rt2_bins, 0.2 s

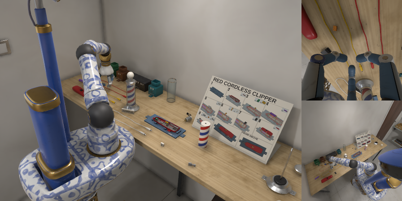R 382 488 70, -1 0 -100, 74 -67 0, 24, tips 0 -20 133, 17 10 132, -17 10 132. Base. Camera -380 -848 872, 56 65 -52, 77 -64 1

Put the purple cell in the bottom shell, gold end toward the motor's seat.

0 123 131 118 128 127 129 212 128 128 128 128 128 128 128 128 128 128 128 128
